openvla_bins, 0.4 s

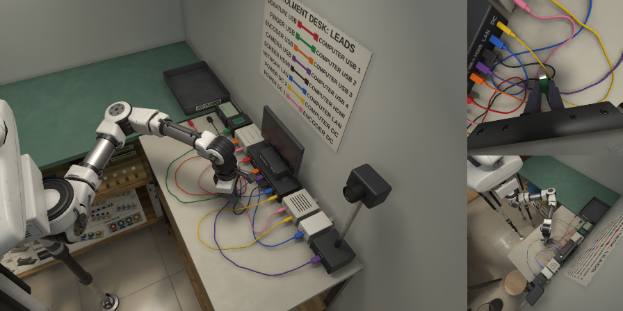R 1 138 1094, 17 69 71, -23 73 -65, 16. Base. Camera 976, 1 -66 -75

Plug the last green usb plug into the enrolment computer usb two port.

140 76 172 129 89 85 0 128 128 128
